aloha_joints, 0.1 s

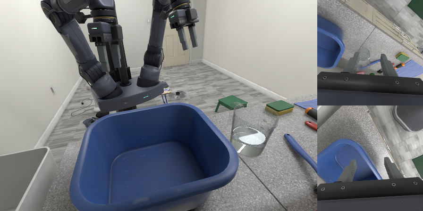R joints -15 25 8 64 -29 95 -26, 512 -186 293, 9 -9 -99, -71 69 -13, 65. L joints -37 26 -15 66 -23 81 34, 537 118 315, 32 7 -94, -20 98 1, 48. Torso joints 490. Camera 1020 -298 423, -76 41 -51, 51 86 -7
[-0.654, 0.451, -0.262, 1.147, -0.404, 1.420, 0.602, 0.44, -0.254, 0.438, 0.138, 1.118, -0.500, 1.654, -0.458, 0.59, 0.490]

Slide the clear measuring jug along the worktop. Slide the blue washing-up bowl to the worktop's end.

[-0.605, 0.516, -0.293, 1.150, -0.440, 1.235, 0.648, 0.44, -0.210, 0.500, 0.167, 1.152, -0.542, 1.511, -0.672, 0.59, 0.490]
